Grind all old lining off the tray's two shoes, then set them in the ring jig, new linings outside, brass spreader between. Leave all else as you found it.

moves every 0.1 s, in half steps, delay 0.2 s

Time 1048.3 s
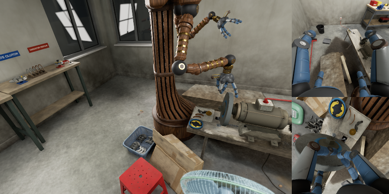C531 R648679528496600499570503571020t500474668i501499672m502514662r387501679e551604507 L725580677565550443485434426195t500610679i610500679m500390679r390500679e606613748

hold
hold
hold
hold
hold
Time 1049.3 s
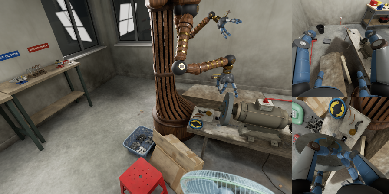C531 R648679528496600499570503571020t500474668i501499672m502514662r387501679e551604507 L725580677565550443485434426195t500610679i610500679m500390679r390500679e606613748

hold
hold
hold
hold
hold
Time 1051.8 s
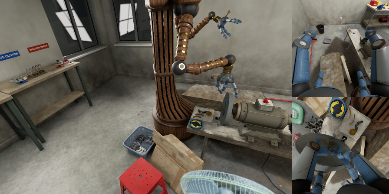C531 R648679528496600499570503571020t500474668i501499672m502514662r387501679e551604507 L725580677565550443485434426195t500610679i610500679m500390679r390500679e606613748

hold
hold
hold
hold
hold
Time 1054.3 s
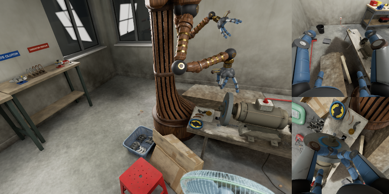C531 R647663528497600499572503570020t500474668i501499672m502514662r387501679e550602504 L725580677565550442485434426195t500610679i610500679m500390679r390500679e606613749

R488394488501544498500e489446449
R486390489501546498500e491440445
R487396490501544498500e489442452
R494438494501528498500e488464474
R499480497e485484491
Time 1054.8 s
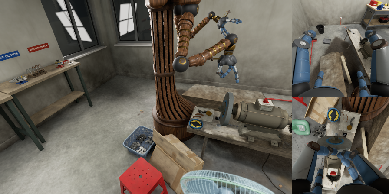C531 R643634525500600500592500539020t500474668i501499672m502514662r387501679e551589490 L725580677565550442485434426195t500610679i610500679m500390679r390500679e606613748

Re486494501
hold
hold
hold
R504502505
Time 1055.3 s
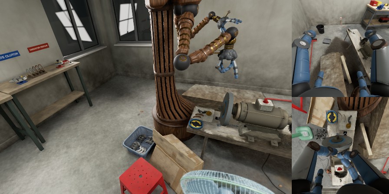C531 R642629524500600500595500532020t500474668i501499672m502514662r387501679e551587489 L725580677565550443485434426195t500610679i610500679m500390679r390500679e606613749

hold
hold
R503500502
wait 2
Rt500478511i564501518m498533517r473499484
Ri629501498
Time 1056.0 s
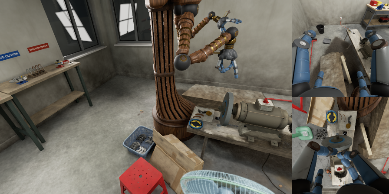C531 R643629524500600500595500532020t500474668i501499672m502514662r387501679e552587489 L725580677565550443485434426195t500610679i610500679m500390679r390500679e606613749

Rt500482508i629501487
Ri585501475r488500491
Ri534500481r492500493
Ri514500490m500501500
Ri511500491
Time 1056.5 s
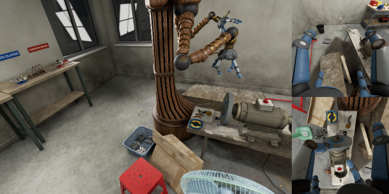C531 R643629524500600500595500532074t500453679i635500667m500547679r357500661e552587489 L725580677565550443485434426195t500610679i610500679m500390679r390500679e606613749

Ri508500493
hold
Ri504500496
hold
Ri503500497
hold
R497502498500518500500
R487502495500550500500i503500497e462494512
R480502490499572502500i503500497e453496516
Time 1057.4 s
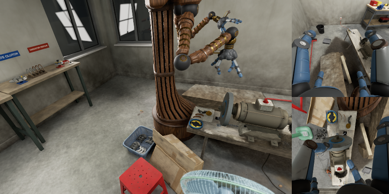C531 R643629524500600500595500530074t500453679i641500662m500547679r354500658e551588490 L725580677565550443485434426195t500610679i610500679m500390679r390500679e606613749

R478500487499578502500e451488513
R479500488502580501500i503500497e448498520
R479502488500580500500i506500494e449490516
R479502488500578500500e451498524
R478500487499578502500e450488517
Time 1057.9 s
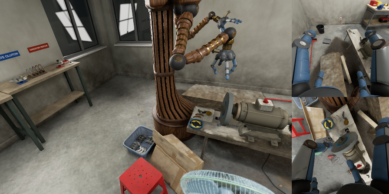C531 R636629521500600501590500456074t500453679i639500664m500547679r354500658e542588494 L725580677565550442485434426195t500610679i610500679m500390679r390500679e606613748

R478502489500578500500e454496526
R478502489500578500500e455500529
R478502489502578501500e456500527
R479500488499578502500e459492522
R485502491499560502500e462482512
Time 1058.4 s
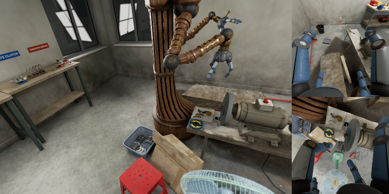C531 R630629517501600501542500409074t500453679i640500663m500547679r354500658e533589500 L725580677565550443485434426195t500610679i610500679m500390679r390500679e606613749

R494502499500528500500e473482502
hold
R503500502
hold
hold
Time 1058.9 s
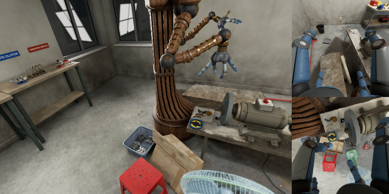C531 R627629516501600500508500400074t500453679i640500663m500547679r354500658e530587500 L725580677565550443485434426195t500610679i610500679m500390679r390500679e606613749

R469514486499528502500
R434526470499556502500
R418530465500566500500e394496604
R419528468500566500500e406492603
R421528465500564500500e423494606
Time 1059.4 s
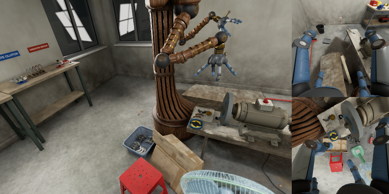C531 R615633510500600500476500403074t500453679i640500663m500547679r354500658e516588514 L725580677565550442485434426195t500610679i610500679m500390679r390500679e606613749

R424530464501564503500e437500602
R423530466501564503500e448498599
R426528468499560502500e459500592
R455516482499538502500e477500558
R486506496
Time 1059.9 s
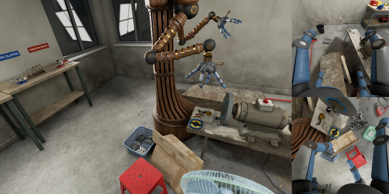C531 R593641500500600501425501434074t500453679i640500663m500547679r354500658e501589541 L725580677565550442485434426195t500610679i610500679m500390679r390500679e606613748

hold
hold
hold
R503500502
hold
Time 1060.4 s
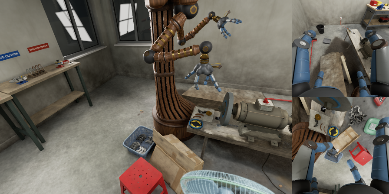C531 R591642499500600501421500439074t500453679i640500663m500547679r354500658e500589543 L725580677565550443485434426195t500610679i610500679m500390679r390500679e606612748

R504498500
hold
hold
hold
R512538526500468500500
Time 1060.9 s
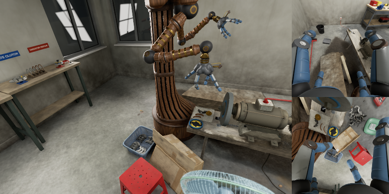C531 R592641499500600501421500439074t500453679i640500663m500547679r354500658e501589543 L725580677565550443485434426195t500610679i610500679m500390679r390500679e606612748

R524576549498434499500
R528592559498422499500e488488504
R526590558500422500500e503514523
R528588559501422498500e506514517
R529588557501422498500e507508504
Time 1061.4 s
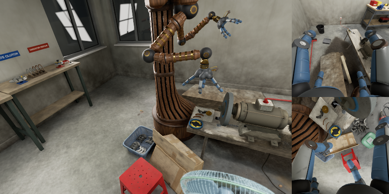C531 R597659510500600500464500407074t500453679i640500663m500547679r354500658e500588543 L725580677565550443485434426195t500610679i610500679m500390679r390500679e606613749

R529588557500422500500e507496472
R528588559500424500500e511488442
R526588558501424498500e520486428
R527588556501422498500e531492425
R529588557501422498500e542498425
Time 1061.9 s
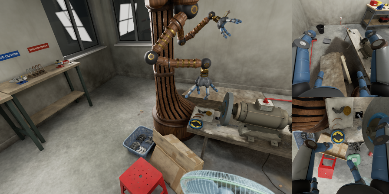C531 R604683525500600500536500407074t500453679i640500663m500547679r354500658e505589533 L725580677565550443485434426195t500610679i610500679m500390679r390500679e606613749

R530586560501424498500e555506428
R535582563500426500500e568516433
R541578564500426500500e580524440
R548570568501430498500e587530452
R553562571501436498500e590534465
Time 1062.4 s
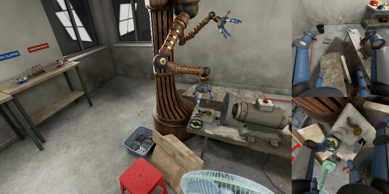C531 R614708543500600500592500462074t500453679i640500663m500547679r354500658e524595514 L725580677565550443485434426195t500610679i610500679m500390679r390500679e606612749

R557554573500440500500e595538477
R559552573500440500500e597538486
R559552573500440500500e598538496
R559552573500440500500e596536506
R559552573500442500500e594536514
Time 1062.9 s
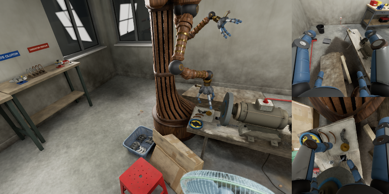C531 R628722561500600500599500514074t500453679i640500663m500547679r354500658e552607510 L725580677565550443485434426195t500610679i610500679m500390679r390500679e606613748

R555550568500446500500
R535530542501466498500
R512510514
hold
hold
